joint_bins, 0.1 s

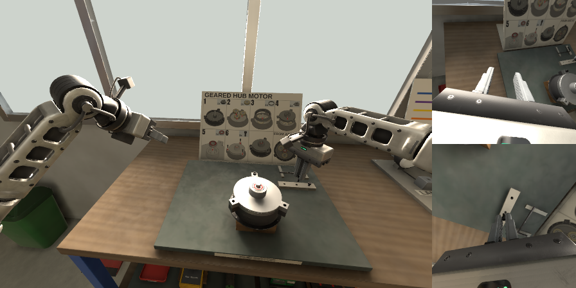R joints 91 29 -93 60 -88 87 -95, 577 -219 79, 0 0 -100, 81 58 0, 8. L joints 53 45 -26 112 -122 88 18, 536 218 215, 65 -28 -71, -39 -92 0, 44. Torso joints 405. Base. Camera 130 9 442, 86 8 -51, 10 -100 0

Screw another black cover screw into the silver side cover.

132 133 130 144 129 132 126 0 128 128 128 128 128 128 128 101 128 128 128 128
